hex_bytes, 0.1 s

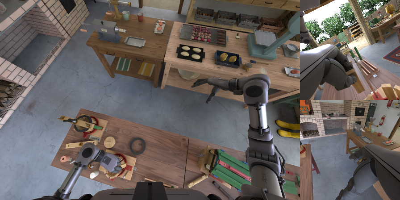R 292 523 245, -42 87 -25, -51 0 86, 96, tips 15 -12 123, 26 105 124, 5 106 125, -16 106 122, -40 102 103. L -205 746 -171, 31 89 -33, -83 43 37, 6, tips 15 -34 124, 21 -55 125, 5 -54 125, -12 -43 56, -28 -40 51. Base. Head 0 69. Camera 981, 0 93 36, 100 0 0

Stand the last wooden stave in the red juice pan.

80080080080080080000080080080080080080080080080080080080080080080083D8218E375182878CFFF800800800800800800800800800800800800800800800800800800800800
